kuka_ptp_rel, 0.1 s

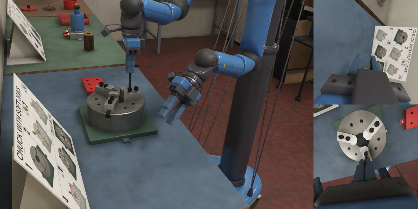R joints -41 48 60 0 -107 -136, 537 184 217, 0 0 -100, -5 -100 0, 7. L joints 30 -9 119 0 -60 69, 480 449 166, 66 39 -64, 70 -1 72, 30. Torso joints 783. Base. Camera 791 1251 685, -28 -83 -49, -96 29 6

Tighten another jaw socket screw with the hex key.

R: PTP_REL {A1 -0.01, A2 -0.07, A3 -0.04, A4 -0.02, A5 0.15, A6 12.50}
R: GRIP(0.1)
